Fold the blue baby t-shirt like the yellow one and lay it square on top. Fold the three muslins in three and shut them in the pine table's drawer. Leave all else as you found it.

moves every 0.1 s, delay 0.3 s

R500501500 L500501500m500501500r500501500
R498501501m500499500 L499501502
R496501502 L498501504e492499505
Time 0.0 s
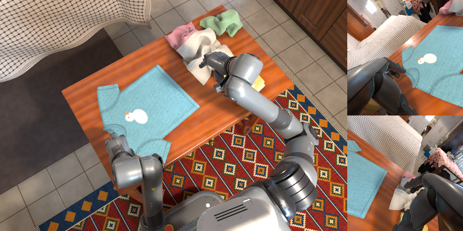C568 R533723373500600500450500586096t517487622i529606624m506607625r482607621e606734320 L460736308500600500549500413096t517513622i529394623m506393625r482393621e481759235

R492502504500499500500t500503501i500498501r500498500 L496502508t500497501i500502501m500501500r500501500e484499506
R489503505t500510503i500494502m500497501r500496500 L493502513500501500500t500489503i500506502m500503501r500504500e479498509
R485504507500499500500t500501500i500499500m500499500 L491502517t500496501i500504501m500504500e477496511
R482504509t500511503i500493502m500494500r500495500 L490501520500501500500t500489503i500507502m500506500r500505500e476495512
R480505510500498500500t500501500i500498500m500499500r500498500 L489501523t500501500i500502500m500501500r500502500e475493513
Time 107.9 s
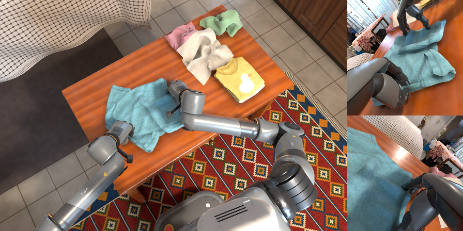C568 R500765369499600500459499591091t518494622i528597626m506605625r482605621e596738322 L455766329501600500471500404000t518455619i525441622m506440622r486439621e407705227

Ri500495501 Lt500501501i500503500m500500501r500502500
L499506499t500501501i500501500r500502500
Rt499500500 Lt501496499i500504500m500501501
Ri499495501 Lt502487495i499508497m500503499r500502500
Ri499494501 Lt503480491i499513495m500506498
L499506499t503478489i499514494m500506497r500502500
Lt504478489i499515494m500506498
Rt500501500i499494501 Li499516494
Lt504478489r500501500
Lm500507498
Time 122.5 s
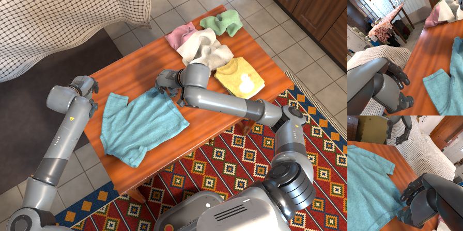C568 R492743366501600500413501550019t517530623i525565625m506566624r486566621e594727332 L425742364500600500488500401024t516473623i525433625m506432624r486432621e410694250

R486503469499493500500t500498500i500501500r500499500 L508507507500502500500m500499500r500501500
R486504470500494500500t500503499i500499500m500499500r500499500 L508507507501502500500t500499500m500501500
R487504470500494500500t500500501i500500501r500499500 L509508507501502500500m500501500
R487504471500495500500t500504500i500499500 L508509506500502500500
R487505473500496500500t500499500i500500501m500499500r500499500 L508509506500502500500i500501500m500499500
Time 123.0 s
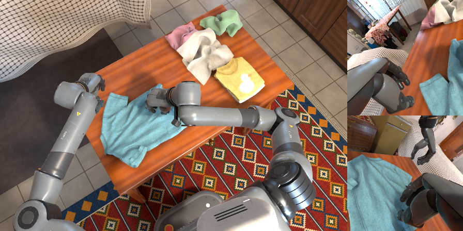C568 R484744348500600500407500537018t517530623i525563624m506565624r486565621e591730332 L430745368500600500484500401024t517473623i525433625m506433624r486433621e413695255

R487506474500496501500t500499500 L507509506500502500500m500500501
R488506474500496501500 L507510506500503500500
R488506475499497500500 L507510506m500501500
R488507476i500500499 L506510506500502500500
R488508477500499500500 L506511505500502500500
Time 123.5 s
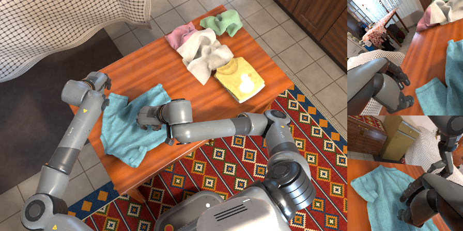C568 R477746333500600501404500529016t517531623i525563625m506563624r486564621e584732331 L434749371500600500480500402022t517473623i525434625m506433625r486433621e415698259

R488509478 L506512505500502500500
R489514480 L506515505500502500500
R490520482 L505518504500502500500
R492523485 L504518503500502500500
R494521489 L503516502
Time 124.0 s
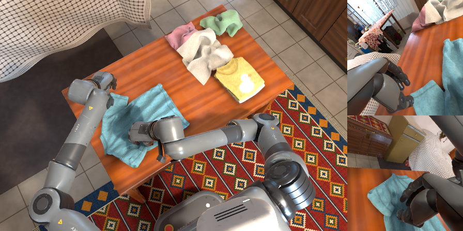C568 R470750320500600500403500526016t517531623i525563624m506563624r486563621e577736329 L438755375500600500476500403022t517473623i525434625m506434625r486433621e418700262

R496516492 L503512502500501500500
R497511495 L501508501
L501504501
R500502499
hold
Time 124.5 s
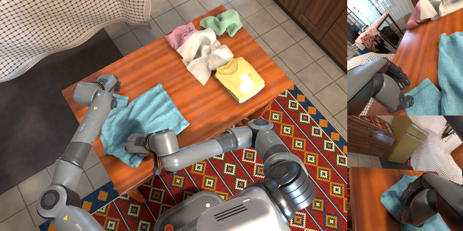C568 R466760313500600500404500526016t517531623i525563624m506563624r486563621e574740326 L439762376500600499473500404022t517473623i525434625m506434625r486433621e421704265

hold
R500501500
R500503500
R500504500
R500504500
R500504500
R500504500
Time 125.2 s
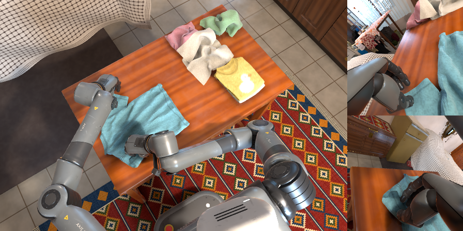C568 R466761313500600500403500526016t517531623i525563624m506563624r486563621e574740325 L440763376500600500473500404022t517473623i525434625m506434625r486433621e422705265

R500504500
R500504500
R500504500
R500504500
R501504500
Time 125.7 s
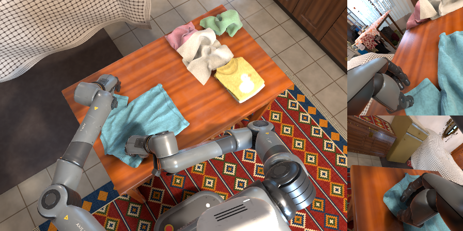C568 R466762313500600500403500526016t517531623i525563624m506563624r486563621e575741325 L440763376500600500473500404022t517473623i525434625m506434625r486433621e422704265

R501504500
R500504500
R500504500
R500504499
R500504499
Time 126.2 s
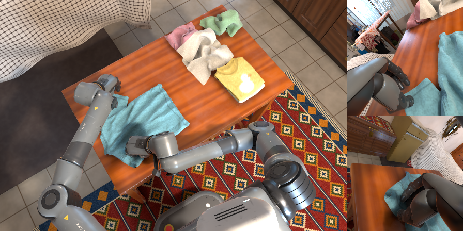C568 R466764313500600500403500526016t517531623i525563624m506563624r486563621e575741324 L440763376500600500473500404022t517473623i525434625m506434625r486433621e422704265

R500505500i500500501
hold
Ri500501501
hold
hold
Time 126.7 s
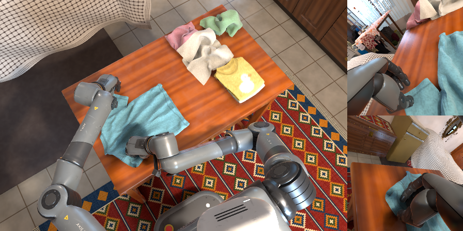C568 R466765313499600500404499526016t517531623i525562624m506563624r486563621e575741324 L440763376500600500473500404022t517473623i525434625m506434625r486433621e422704265

Ri500502500m500501501 L500502500
L500503500
R501504500i500503500 L499504500
L499505500
Ri500502501 L500505500
Rm500501500 L500505500
L500505500
L500505500
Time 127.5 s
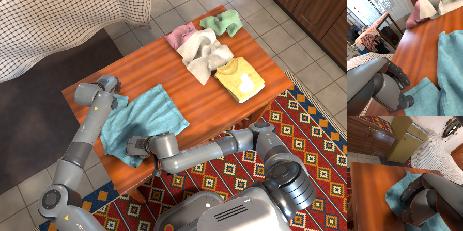C568 R466765313499600500403499526016t517530623i525563624m506563625r486563621e576741324 L440764376500600500473500404022t517473623i525434625m506434625r486433621e422705265

L500505500
L500505500
L500505500t500498500i500502500m500501500r500505500
Lt501491498i499506498m500503499r501507500
L499506500t500498500i500502500m500501500r500503500
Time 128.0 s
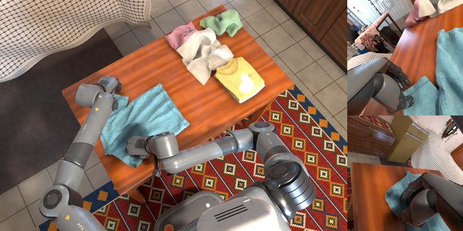C568 R466765313499600500403499526016t517530623i525563625m506563625r486563621e576741324 L440766376500600500473500404022t517473623i525434625m506434625r486433621e422706265

Lt501490498i500505499m500503499r500504500
Lt502481494i499510497m500506498
Lt504471487i499517493m500509496r500503500
L500504501t503477489i499514494m500508497r500503500
L500504501t503481491i499513495
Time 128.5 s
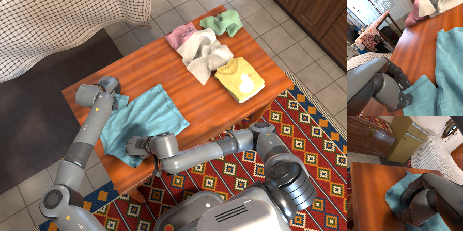C568 R466765313499600500404499526017t517530623i525563625m506564625r486563621e576741324 L440766376500600500473500404014t517468623i525438624m506436624r486439621e422706265

Lm500504499
L500505500r500502500
Lt504484493m500504499r500502500
Lt503488496i499510497m500503500r500502500
Lt504482492i499514495m500505499
L500506500t504481491i499515494m500506498r500502500
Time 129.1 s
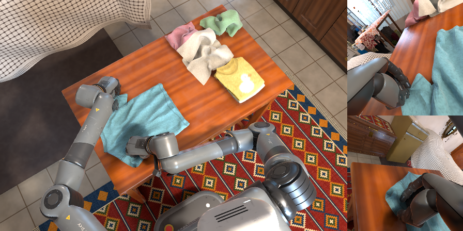C568 R466765313499600500404499526017t517530623i525563625m506564625r486563621e576741324 L440766376500600500473500404000t516456619i524444623m506444622r487444621e422706265

Lt505479490i499516494m500507498
L500506500i499516493
Rm500499500 Lt505478489r500501500
Lt505477489i499517493m500507497r500502500
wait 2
L500506500t505476488m500508496
Li499517492r500501500
hold
Rm500501500
hold
L499502501500500500500
L499502500
L498500500500499500500
L497496501501498500500
Ri500502500 L495493503502497500500
L493492503502497500500
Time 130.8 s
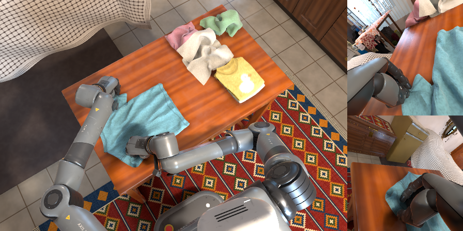C568 R466765313499600500404499526017t517530623i525563625m506563624r486563621e576741324 L440766376501600500473500404000t515456621i524446624m506445623r487449621e422706265

L492493504502496500500
L492497504502495500500
L490500504503494500500
Ri500502501 L489501504504493499500
L489501505504493499500
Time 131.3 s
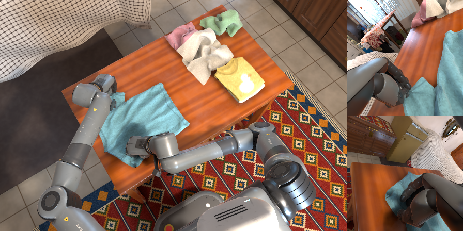C568 R466765313499600500403499526017t517530623i525563624m506563624r486563621e576741324 L437762378501600503478503402000t515455620i524446624m506445623r487449621e421705264

L488501506504492500500
R500504500 L487501506504491500500
Rm500500501 L487501506504491500500
L488501506504492500500
L490502505504493500500
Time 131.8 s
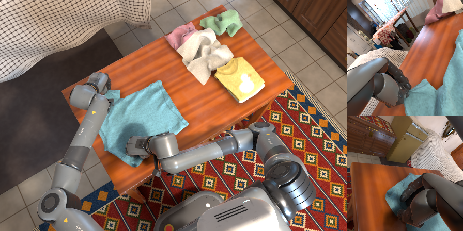C568 R466765313499600500403499526017t517530623i525563625m506563624r486563621e576741324 L431762380501600510492510401000t515455620i524446624m506445623r487449621e421707263

L492502504503494500500
L494502503502496500500
L496501502501498501500
Rm500501500
hold
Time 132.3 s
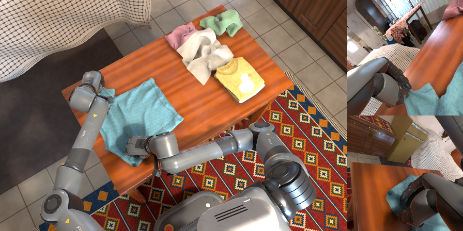C568 R466765313499600500404499526016t517530623i525563625m506563625r486563621e576741324 L425762384499599516506516402000t515455620i524446624m506445623r487450621e422710262

hold
L499502500
hold
R500503500
hold
R500502499i500502501
R503502498m500500499
R506502496
R508503495
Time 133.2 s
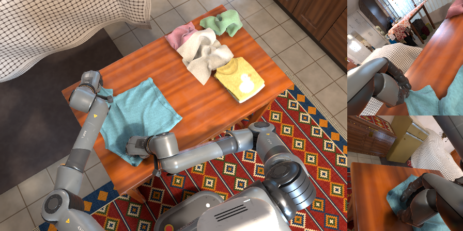C568 R466764313500600500404500526017t517530623i525563625m506563625r486563621e576741324 L424762384498599517508517402000t515455620i524446624m506445623r487450621e422710262

R509503495i500499500
R509503495
R509503496i500498499m500500501
R509502495i500497499
R509503495i500497499
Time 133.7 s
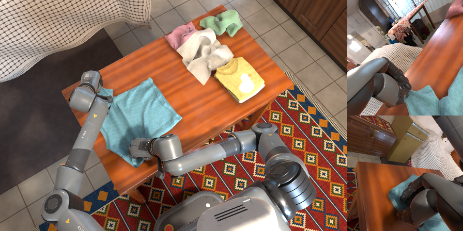C568 R469764311499600500404499526018t517530623i525566626m506564624r486563621e578742323 L424762384498599517508517402000t515455620i524446624m506445623r487450621e422710262

R508502496i500497499
R508502496
R508502495
R508502495
R508502496
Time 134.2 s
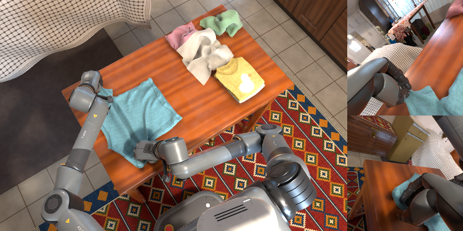C568 R474764309500600500404500526017t517530623i525563625m506564625r486563621e582742322 L424762384498599517508517402000t515455620i524446624m506445623r487450621e422710262

R508502496i500499500
R508502495m500499499
R508502495
R508502495i500501500
R508502496
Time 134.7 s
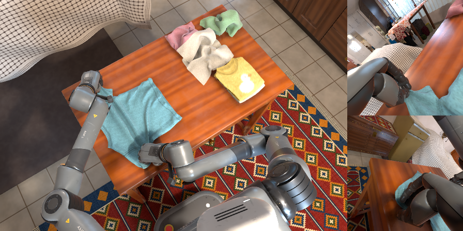C568 R478765306500600500404500526016t517530623i525562624m506564625r486563621e586742321 L424762384498599517508517402000t515455620i524446624m506445623r487450621e422710262

R508502496
R507502496
R504502498
hold
hold
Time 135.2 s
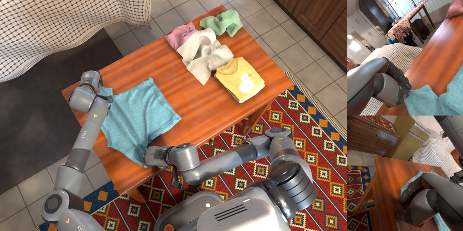C568 R483765304500600500404500526016t517530624i525563624m506563624r486563621e590743319 L424762384498599517508517402000t515455620i524446624m506445623r487450621e422710262

hold
R501497500t500499500
R502492501t500498500i500501500m500501500r500501500
R503486503500501500500
R503482504500502500500i500502500m500502500r500502500
R504482506500503500500t500499500
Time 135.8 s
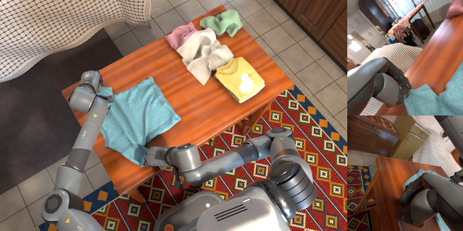C568 R483765303500600500404500526016t517531623i525563624m506563624r486563621e591742319 L424762384498599517508517402000t515455620i524446624m506445623r487450621e422710262

R504483509500504500500t500499500m500502500
R505486513500505500500r500501500
R505490517500505499500t500499500i500501500r500501500e500501499
R504492522500505500500t500499500e500501499
R503493525500505500500t500498500i500501500m500501500r500501500e502497503
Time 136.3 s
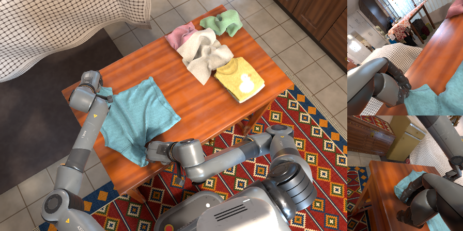C568 R485755306500600500405500531020t517528623i525565624m506565624r486565621e590741321 L424762384498599517508517402000t515455620i524446624m506445623r487450621e422710262

R502494529500505500500t500499500i500501500
R501495531500505500500t500499500r500501500
R500495533501505500500i500501500
R499495535501505500500t500499500m500501500r500501500
R498496536500506500500
